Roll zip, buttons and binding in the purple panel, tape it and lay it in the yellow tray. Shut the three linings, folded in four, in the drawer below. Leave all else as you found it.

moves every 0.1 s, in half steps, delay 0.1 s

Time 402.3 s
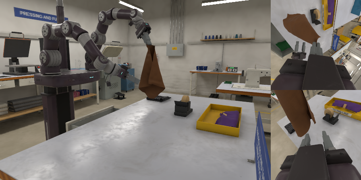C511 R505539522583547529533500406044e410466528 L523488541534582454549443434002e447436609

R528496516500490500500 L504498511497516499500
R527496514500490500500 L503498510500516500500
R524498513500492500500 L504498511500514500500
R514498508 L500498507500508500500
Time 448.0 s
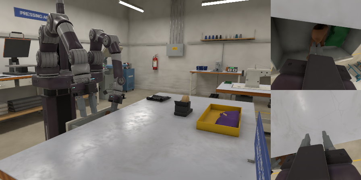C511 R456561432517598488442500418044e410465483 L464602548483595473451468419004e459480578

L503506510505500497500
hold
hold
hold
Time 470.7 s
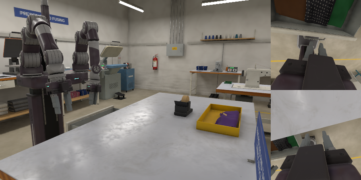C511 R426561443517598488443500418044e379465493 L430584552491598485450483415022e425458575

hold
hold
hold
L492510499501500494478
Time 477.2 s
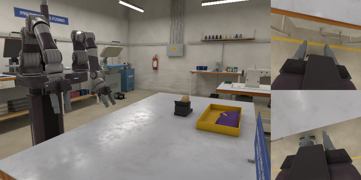C511 R425561443517598488443500418044e379464493 L461585554547584471448499415060e416473592

hold
hold
L498498504
hold
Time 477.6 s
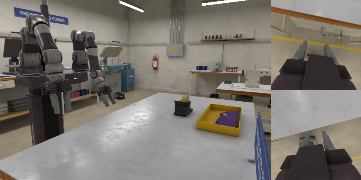C511 R425561443517598488443500418044e379464493 L461585555546584472448500414060e416472592

hold
hold
hold
hold
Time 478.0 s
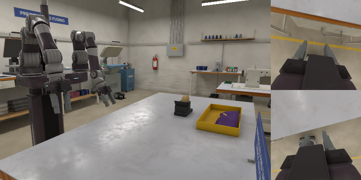C511 R425561443517598488443500418044e379464493 L460585555546584472448500414060e416472593

hold
hold
hold
hold
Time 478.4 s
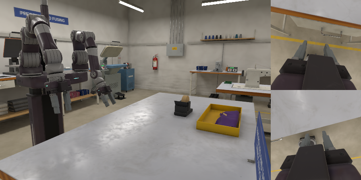C511 R425561443517598488443500418044e379464493 L460585555546584472448500414060e416472593

done
